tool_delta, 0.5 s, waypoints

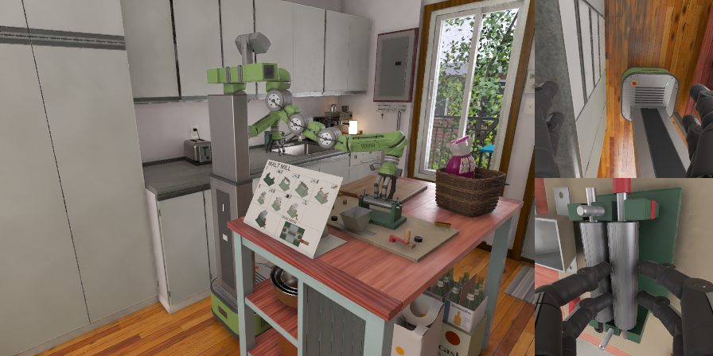R 485 455 1269, -27 92 -28, 64 39 66, 24, tips 18 -19 145, 18 21 147, -18 21 147, -18 -20 146. L 47 426 2191, 0 100 0, 64 0 -77, 126, tips 18 74 147, 18 -74 147, -18 -74 147, -18 74 147. Base. Camera 566, -1 27 96, 100 2 0

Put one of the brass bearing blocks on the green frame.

R501463414500500500512t500493501i500505500m500505500r500493501 L500500500500500500500 B500500500
